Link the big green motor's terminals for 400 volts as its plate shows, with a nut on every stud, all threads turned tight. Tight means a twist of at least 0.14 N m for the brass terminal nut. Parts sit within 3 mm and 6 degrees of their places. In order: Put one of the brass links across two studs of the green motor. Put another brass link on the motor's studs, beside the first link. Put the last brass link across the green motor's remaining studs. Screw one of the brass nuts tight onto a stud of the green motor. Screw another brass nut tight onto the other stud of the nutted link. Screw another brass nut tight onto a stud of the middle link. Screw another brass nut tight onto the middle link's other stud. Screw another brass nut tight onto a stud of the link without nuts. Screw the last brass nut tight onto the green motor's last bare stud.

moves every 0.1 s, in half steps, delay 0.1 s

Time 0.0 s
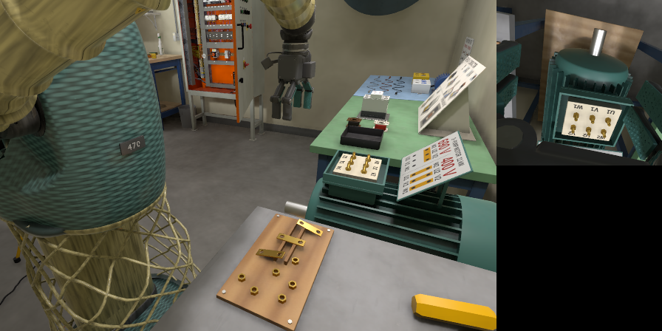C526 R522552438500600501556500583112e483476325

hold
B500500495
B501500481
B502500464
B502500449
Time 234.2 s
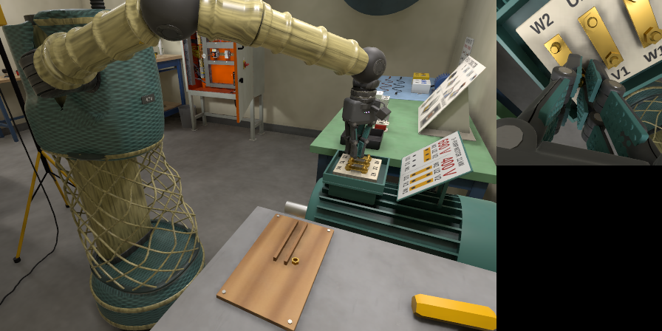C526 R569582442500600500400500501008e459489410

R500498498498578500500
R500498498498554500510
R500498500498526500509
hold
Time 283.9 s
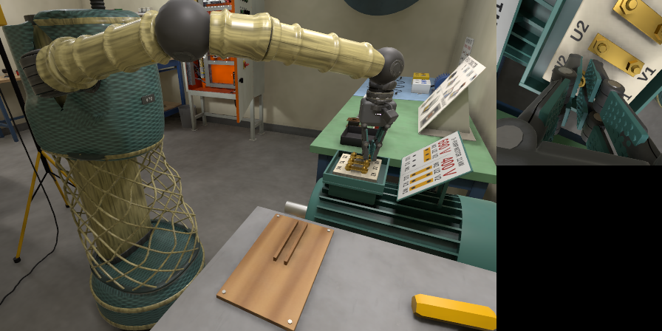C526 R578582437500600500408500539007e463501412

R500498500498538500500
R500498500498514500500
R500498500500504500500
hold
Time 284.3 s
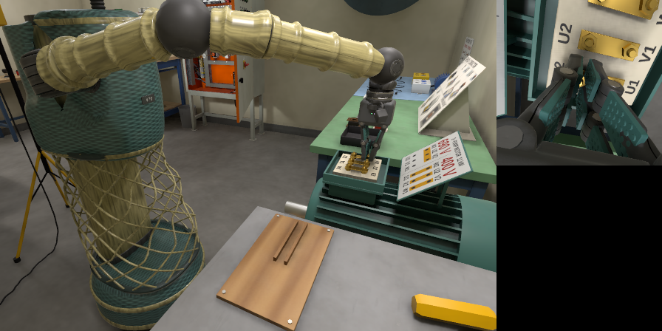C526 R578582437500600500415500553006e463500413

hold
R500498500500492500500
R500498500500480500512
R500498500500482500500
hold
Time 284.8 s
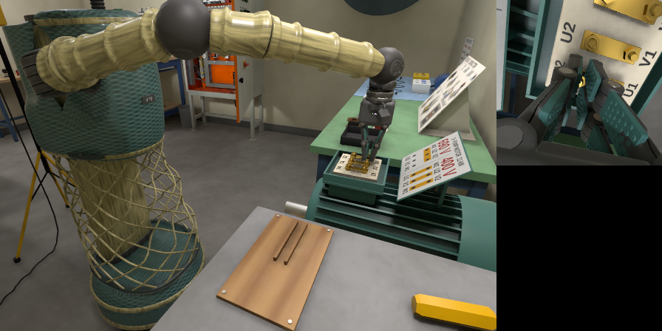C526 R578582437500600500411500545019e463500412

hold
hold
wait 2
R500484502
R500464500500494500500
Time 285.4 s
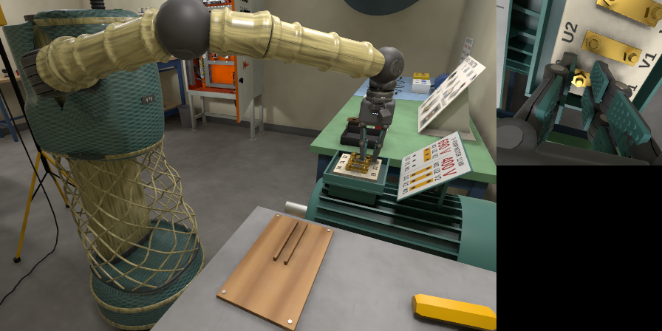C526 R578581437500600500411500545018e463499413

R500446492500470500500
R500440482500444500540
R505440472500424500540
R507446464500414500540
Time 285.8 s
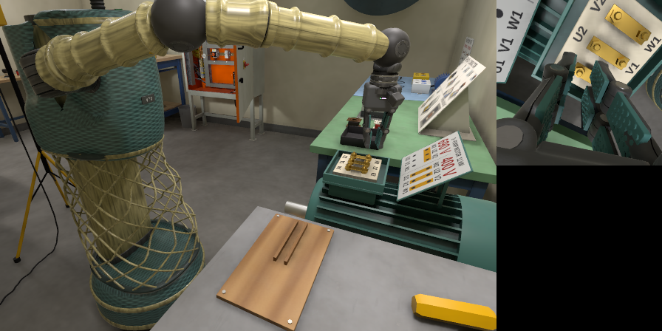C526 R579568433500600500400500508035e461496411

R507454464500412502540
R505464468500412502540
R505470472500416500527
R502476478500430500500
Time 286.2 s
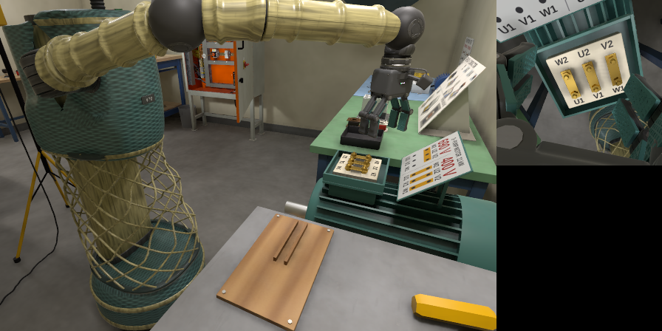C526 R580560426500600500417500445101e461496410

R502488488500460500500
R502498498500486500500
hold
hold
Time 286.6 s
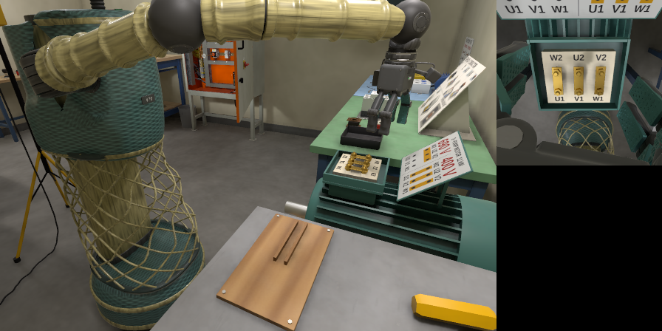C526 R580558425500600500428500430100e461497410

R498498500
hold
hold
hold
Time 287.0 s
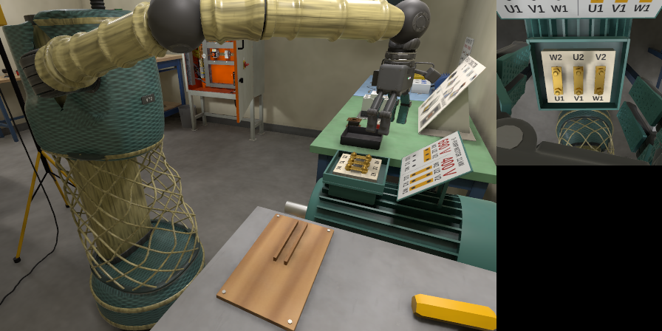C526 R580558424500600500428500430100e461496410

hold
hold
hold
hold
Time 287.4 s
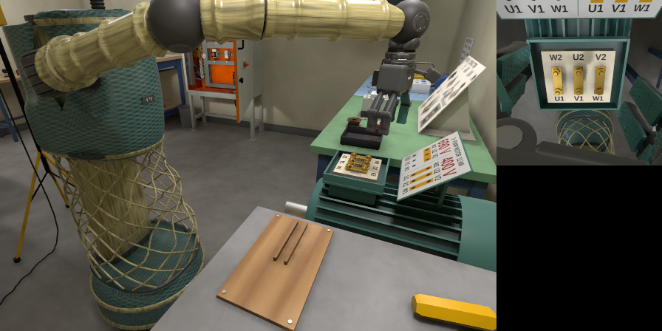C526 R580558424500600500428500430100e461496410

hold
hold
hold
hold
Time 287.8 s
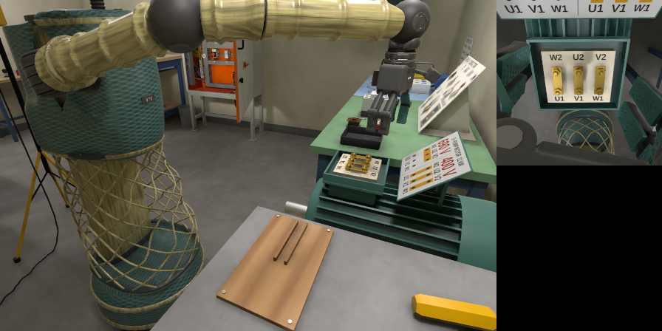C526 R580558424500600500428500430100e461496410

done
